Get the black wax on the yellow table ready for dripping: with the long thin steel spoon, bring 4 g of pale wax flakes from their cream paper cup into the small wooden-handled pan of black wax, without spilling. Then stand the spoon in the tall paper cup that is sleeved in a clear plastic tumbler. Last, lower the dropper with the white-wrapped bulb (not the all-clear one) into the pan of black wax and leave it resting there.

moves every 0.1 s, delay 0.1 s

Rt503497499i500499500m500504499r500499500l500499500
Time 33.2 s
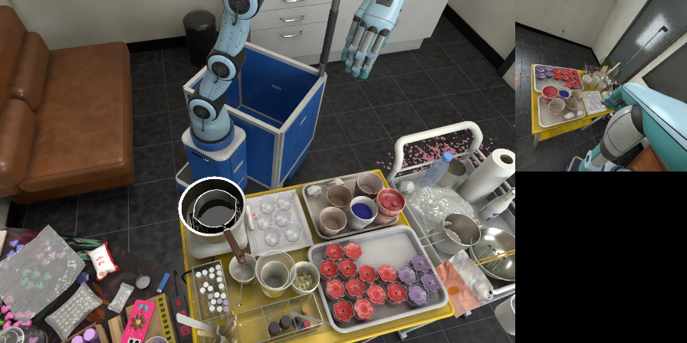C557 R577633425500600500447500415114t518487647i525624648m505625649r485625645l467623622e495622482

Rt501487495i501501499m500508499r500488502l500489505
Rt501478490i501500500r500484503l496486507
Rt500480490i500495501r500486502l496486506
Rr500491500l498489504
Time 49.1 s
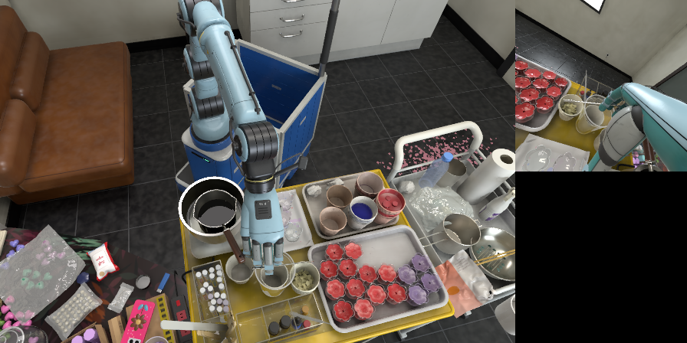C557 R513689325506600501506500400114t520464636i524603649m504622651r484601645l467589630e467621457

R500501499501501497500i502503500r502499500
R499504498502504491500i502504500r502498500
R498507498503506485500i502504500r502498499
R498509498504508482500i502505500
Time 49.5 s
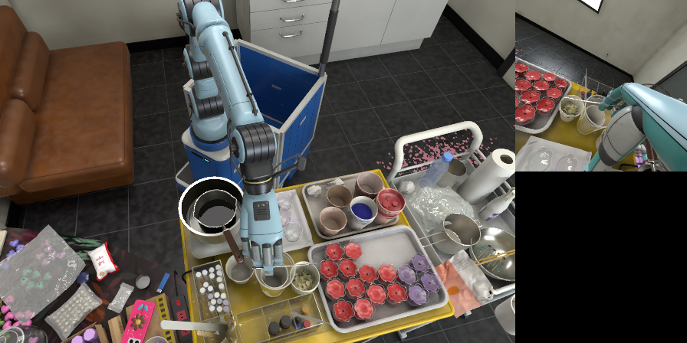C557 R514690324511599502504501400114t520464636i526605649m505622651r485598645l467589630e467621456

R499507498503507484500i501504500r501502499
Ri499503499r500504500
R499501499501502495500i498501499r499505500
Ri498500499m500497500r498505500
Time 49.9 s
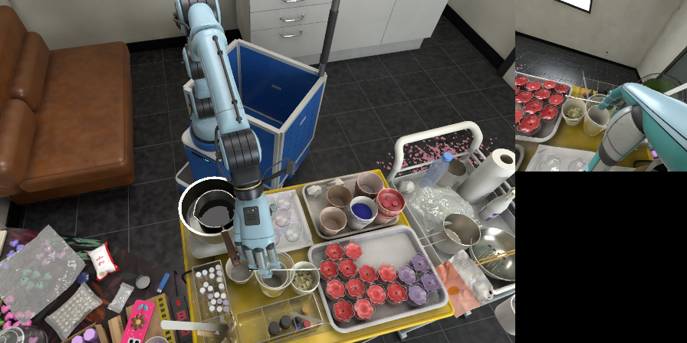C557 R514692324527596504498504400114t520464636i526606649m505622651r486598644l467589630e465621456

R500500500500500499500i498500500r498504500
Ri498500501
Ri499498501r499501501
Ri501500501r500499501
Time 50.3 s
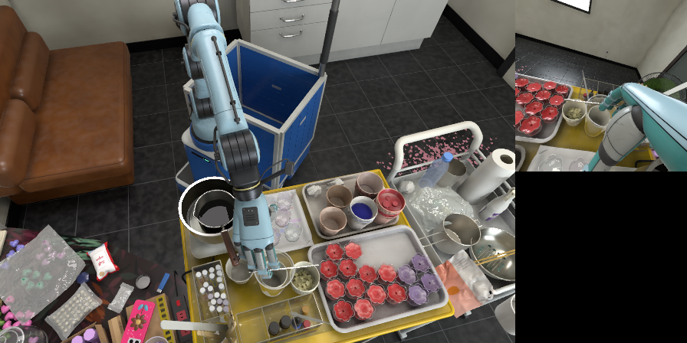C557 R514692324528596504497505400114t520464636i523604649m504623651r484601644l467589630e465621456

Ri502502500m500497501r501498501
Ri502503500r502497500
Ri502502499m500505499
Ri502502499m500506499r502500499
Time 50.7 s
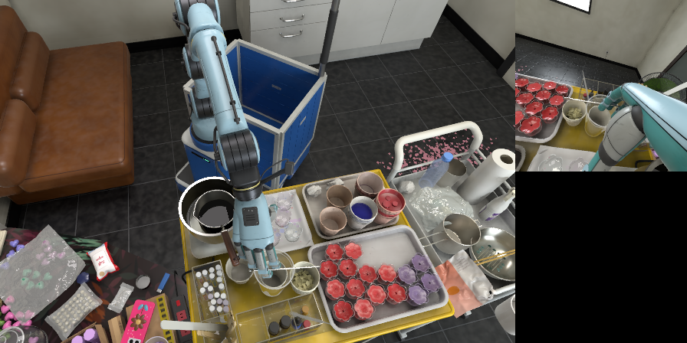C557 R514692324528596504497505400114t520464636i525604650m505622651r485598645l467589630e465621456

Ri501502499m500506499r501502499
Ri499501500m500506499r499502500
Rm500505499
Ri499499500
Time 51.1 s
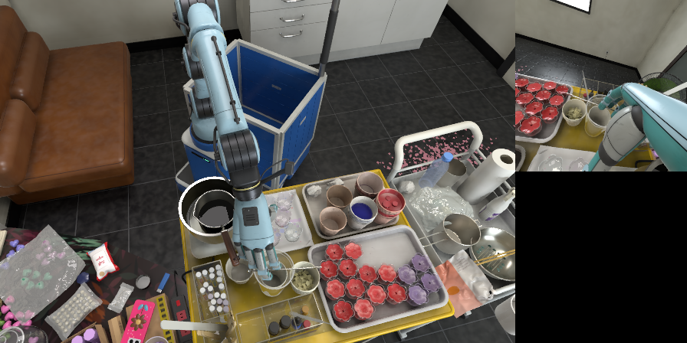C557 R514692324528596504497505400114t520464636i526606649m505630650r486600645l467589630e465621456

Rm500502498
Rm500501499
hold
hold
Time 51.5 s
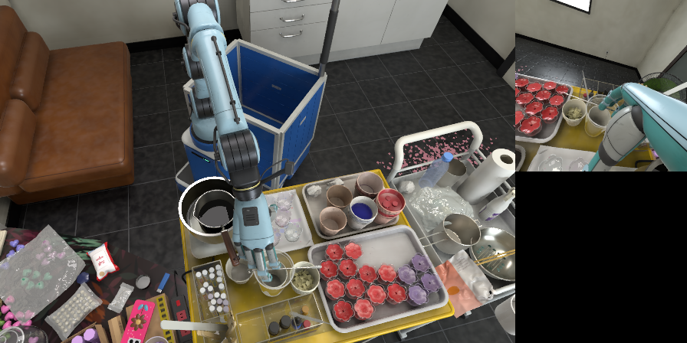C557 R514692324528596504497505400114t520464636i525605649m505633648r485600645l467589630e465621456

hold
hold
hold
R500497501
R500493502
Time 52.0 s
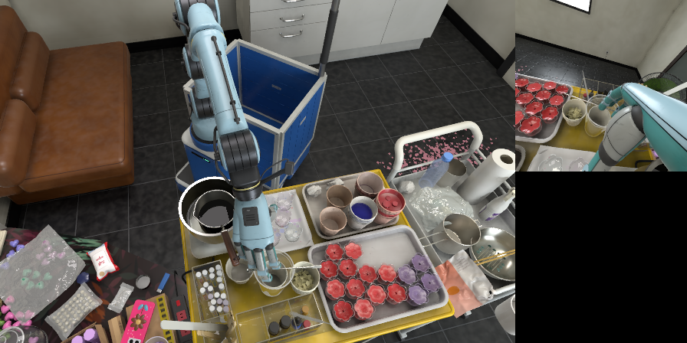C557 R514692324528596504497505400114t520463636i525605649m505633648r485600645l467589630e465621456

R500487502
R502482502
R509478502
R518476502
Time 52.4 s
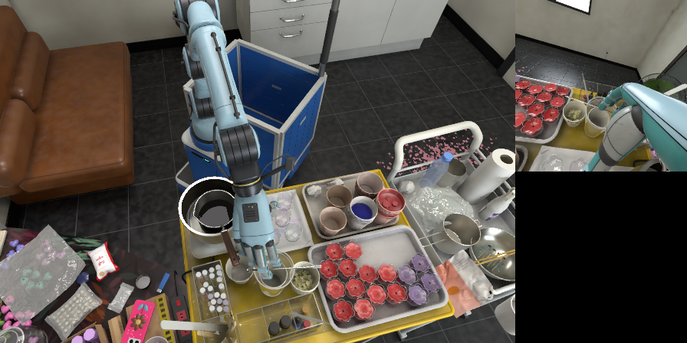C557 R514688324528596504497505400114t520464636i525605649m505633648r485600645l467589630e465621457

R530475503
R536476504
R530482503
hold
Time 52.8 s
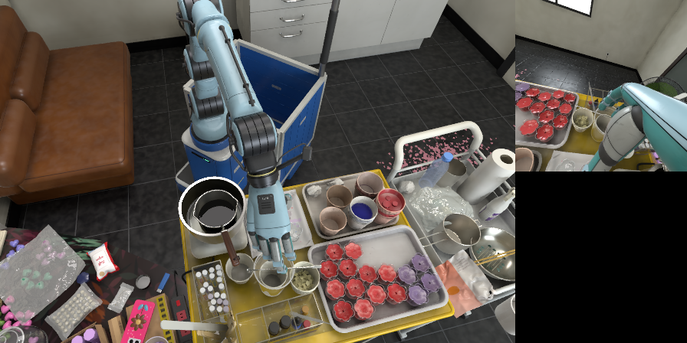C557 R524680325528596504497505400114t520463636i525605649m505633648r485600645l467589630e467621457

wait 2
R500499500
hold
Ri499501501m500499500
Rt500505503i498506501m500479500r500492498l500498500
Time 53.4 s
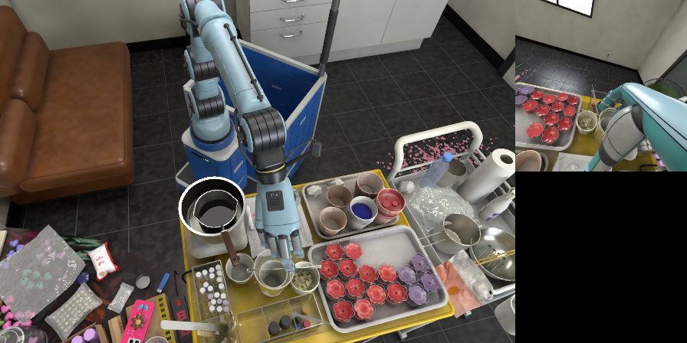C557 R526678326528596504497505400114t520463636i525605649m505633648r485600645l467589630e469622456

Rt499513507i496512501m501440485r501468486l503482495
Rt498520509i494512499m502427456r502454463l508462476
Rt498518508i495512498m502450446r503460447l508462455
Rm502480463r502482452l506481451
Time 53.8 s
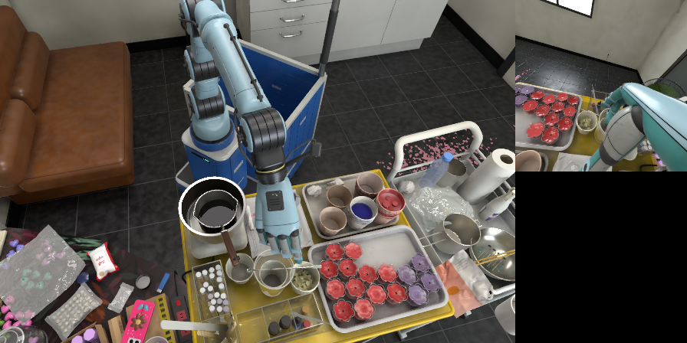C557 R526678326528596504497505400092t519480644i520618649m506561618r486557617l471556614e468622456

Rl501496472
Rm500498492l500501487
R500500500r500500497l500500495
Rm500500496l500500497
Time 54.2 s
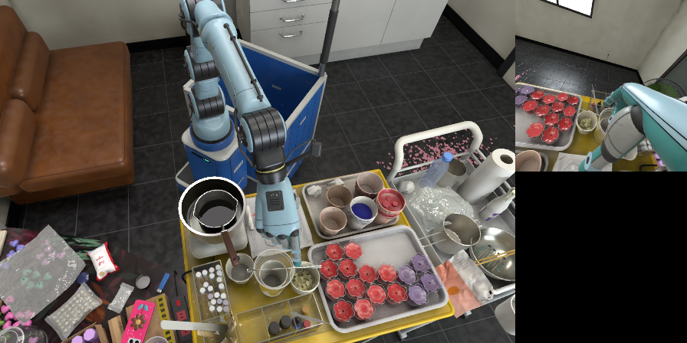C557 R526678326528596504497505400083t518487647i518624648m507552590r488548580l475546574e468622456

Rl500500498
Rt500506501i500494501
R502500500500495504500t500509501i500490501
R504501500500490509500t500511501i500489501
R505502501501485514500t500510500i500490500
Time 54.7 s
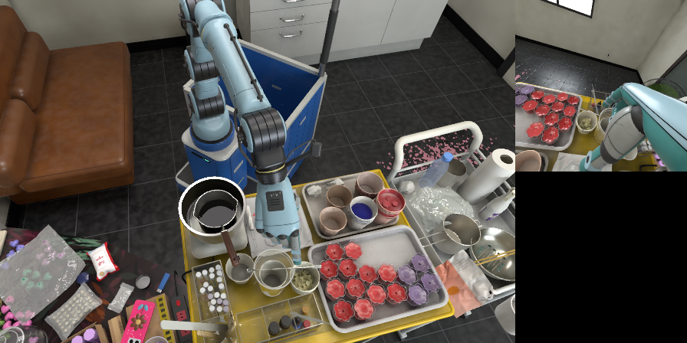C557 R526678326527596504498505400074t518493648i518618649m507552588r488548579l475547571e469622456

R506503501501482516500t500511500i500490500
R506502501501481516500t500511500i500490500
R506502501501481516500t500511500i500490500
R505501500501481516500t500511500i500489500
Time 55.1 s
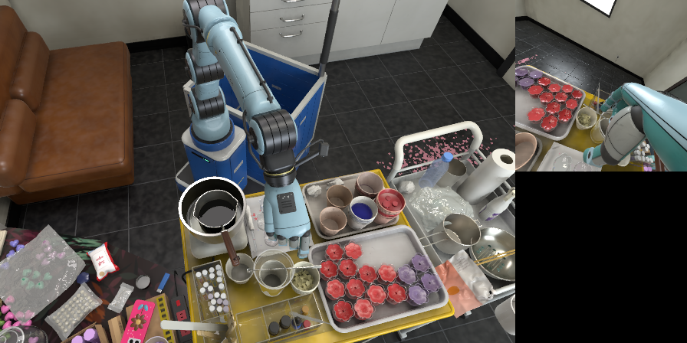C557 R527679326510599508516506401054t518507648i518604649m507552588r488548579l475547571e471623452

R504501500501481516500t500511500i500489500
R504501500501481516500t500510500i500489500
R504500500501481515500t500509500i500489500
R505501500502481515500t500509500i500489500
